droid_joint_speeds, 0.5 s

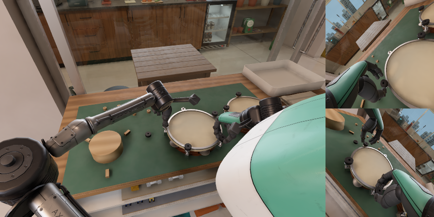R joints 119 56 -86 137 69 -79 68, 475 -85 80, 0 0 -100, 96 27 0, 16, tips 15 32 123, 23 61 125, 6 65 125, -10 41 58, -21 39 53. L joints 135 48 -105 113 77 -64 55, 595 102 96, 0 1 -100, -97 25 0, 32, tips 15 -24 124, 24 -71 125, 6 -70 125, -10 -39 64, -22 -40 59. Torso joints 113. Base. Camera 112 214 569, 75 -16 -64, -22 -98 -1

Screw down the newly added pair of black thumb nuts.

[0.03, -0.32, 0.00, -0.09, -0.02, -0.55, 0.79, 0.99, 0.000, 0.000, 0.000, 0.000, 0.000, 0.000, 0.000, 0.000, 0.000, -0.002, 0.002, -0.001, -0.001, 0.002, -0.002, 0.07, -0.23, -0.05, -0.04, -0.08, -0.41, 0.81, 0.67, 0.000, 0.000, 0.000, 0.000, 0.000, 0.000, 0.000, 0.000, 0.000, 0.000, 0.000, 0.000, 0.000, 0.002, 0.002, -0.002, 0.000, 0.000, 0.000]
